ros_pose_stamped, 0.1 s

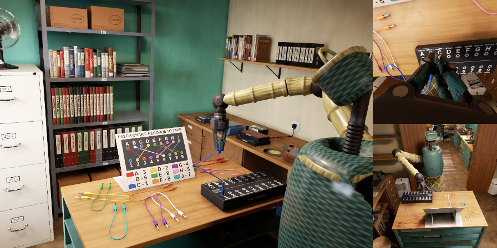R 787 -70 1057, -17 5 -98, -34 -94 1, 12. Camera -450 802 1575, 85 -46 -26, -46 -88 5
pose: {position: {x: 0.7867, y: -0.0703, z: 1.0572}, orientation: {x: -0.981, y: 0.173, z: 0.087, w: 0.012}}
gripper: {position: 0.0124}

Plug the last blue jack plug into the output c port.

pose: {position: {x: 0.7650, y: -0.0756, z: 1.0504}, orientation: {x: -0.967, y: 0.135, z: 0.214, w: 0.026}}
gripper: {position: 0.0000}
